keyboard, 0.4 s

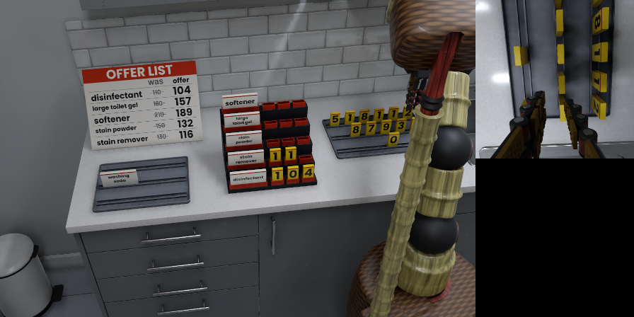R 594 991 1515, -1 100 0, -11 0 99, 26. Base. Camera 1142, -2 63 78, 100 3 0

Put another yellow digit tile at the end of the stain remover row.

> d35 f37 w17
